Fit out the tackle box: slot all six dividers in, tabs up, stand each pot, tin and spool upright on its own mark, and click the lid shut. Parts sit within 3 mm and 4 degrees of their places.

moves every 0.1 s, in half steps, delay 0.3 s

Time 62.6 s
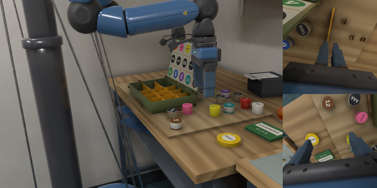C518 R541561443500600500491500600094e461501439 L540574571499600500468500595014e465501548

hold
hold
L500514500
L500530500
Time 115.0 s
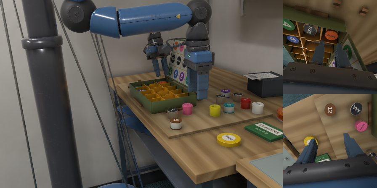C518 R536564443500600500479500598061e456500439 L518572544515592464593499536030e435502538

R488508501500466500500 L447478596528500511500
R487508500500466500500 L444478597528500511500
R487506500500466500500 L446480594526500511500
R487506500500466500500 L451484585522500509500
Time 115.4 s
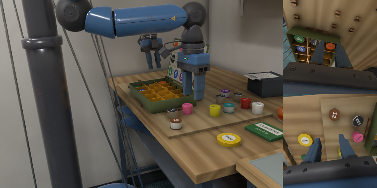C518 R533565443500600500453500588046e454499439 L509566560509597478593500536030e433502535

R488506501500464500500 L462488568517500507500
R490506502500464500500 L475494548
R488506501500466500500 L487498529504502502500
R488506501500466500500 L493500512
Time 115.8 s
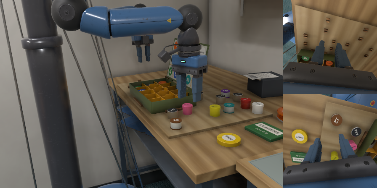C518 R530567443500600500432500573046e451498438 L497562579502600496593500537030e434501532

R489506499500466500500 L497500501502500501500
R489506499500464500500
R491506500500464500500
R490506502500466500500
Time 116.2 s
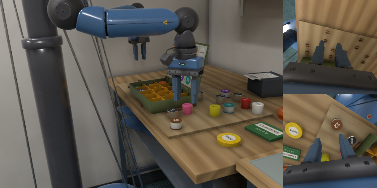C518 R528568443500600500414500552046e449498438 L493561587500600500593500536030e435502531

R488508501500466500500
R488508501500466500500
R488508501500466500500
R488506501500464500500
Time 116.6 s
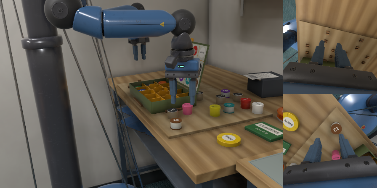C518 R526570443500600500404500527046e447497438 L493561586500600500593500536030e435502531

R488506501500464500500
R489506499500466500500
R489510499500466500500
R490518502500468500500
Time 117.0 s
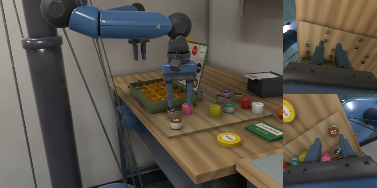C518 R523571443500600500400500500046e445496437 L493561586500600500593500536030e435502531

R493526501500474500500
R496530500500486500500
R500524500
R500510500
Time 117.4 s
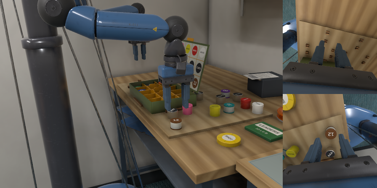C518 R521574444500600500403500474046e444495437 L493561586500600500593500536030e435502531

hold
hold
hold
hold
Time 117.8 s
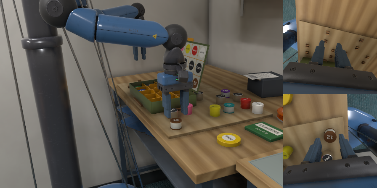C518 R521579443500600500405500468046e445496437 L493561586500600500593500536030e435502531

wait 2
R498510499
R498520499
R500522500
R501520498
hold
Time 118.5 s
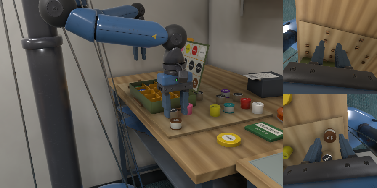C518 R520580443500600500405500468046e445496437 L493561586500600500593500536030e435502531

R500502500
hold
R500500500502498501460
R500500500502498501460
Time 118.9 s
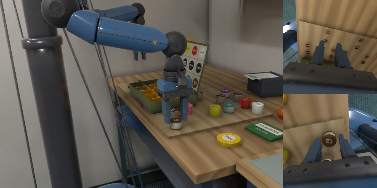C518 R520584443500600500405500468046e446496437 L493561586500600500593500536030e435502531

R500500500500500500460
hold
R500500500500500500465
hold
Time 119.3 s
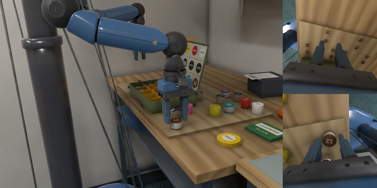C518 R520584443500600500405500467039e446496438 L493561586500600500593500536030e435502531

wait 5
R500480500
R499460502
R495450513
R489448528
